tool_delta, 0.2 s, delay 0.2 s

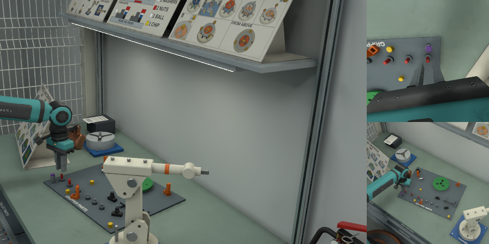R -448 731 1501, 0 100 0, -81 0 58, 21. Base. Camera 797, 1 33 94, 100 -4 0

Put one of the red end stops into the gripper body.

R501501515500500500500 B500500500
